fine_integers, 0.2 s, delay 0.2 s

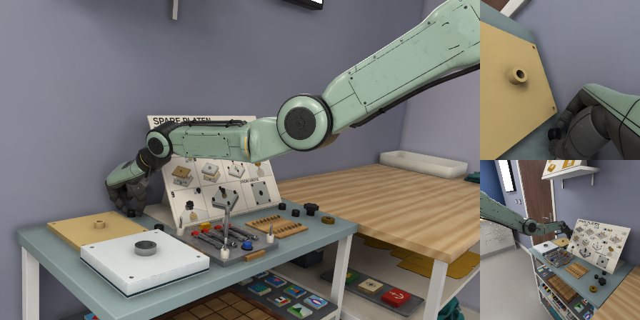R 849 211 19, 25 -34 -91, 85 52 4, 9, tips 18 34 149, 21 73 150, 8 52 89, -13 49 79. Base. Camera -92 691 377, 73 -66 -19, -65 -75 9
84890,21135,1937,13479,23763,-2462,934,1791,3415,14852,2119,7284,15017,795,5233,8891,-1332,4851,7894,0,0,0

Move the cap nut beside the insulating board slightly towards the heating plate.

84828,21129,3027,13541,23742,-2465,0,2083,5085,14463,2334,5711,14500,800,5240,8186,-1331,4854,7370,1,0,0
